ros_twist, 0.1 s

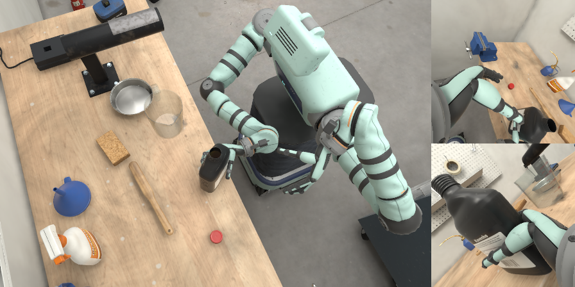R 530 178 965, 81 59 1, 59 -81 0, 71, tips 13 -11 103, 18 72 105, 4 73 105. L 405 306 1161, 78 -41 -48, -20 -88 44, 81, tips 13 10 103, 18 -89 104, 3 -89 105. Camera 664 433 1875, -18 -33 -93, -91 41 3

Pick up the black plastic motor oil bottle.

right_twist: {linear: {x: 0.000, y: 0.000, z: 0.000}, angular: {x: 0.00, y: 0.00, z: 0.00}}
right_gripper: {position: 0.066}
right_thumb: {thumb_x: 0.000, thumb_y: 0.000, thumb_z: 0.000}
right_index: {index_x: 0.000, index_y: -0.015, index_z: 0.000}
right_middle: {middle_x: 0.000, middle_y: -0.015, middle_z: 0.000}
left_twist: {linear: {x: 0.000, y: 0.000, z: 0.000}, angular: {x: 0.00, y: 0.00, z: 0.00}}
left_gripper: {position: 0.081}
left_thumb: {thumb_x: 0.000, thumb_y: 0.000, thumb_z: 0.000}
left_index: {index_x: 0.000, index_y: 0.000, index_z: 0.000}
left_middle: {middle_x: 0.000, middle_y: 0.000, middle_z: 0.000}
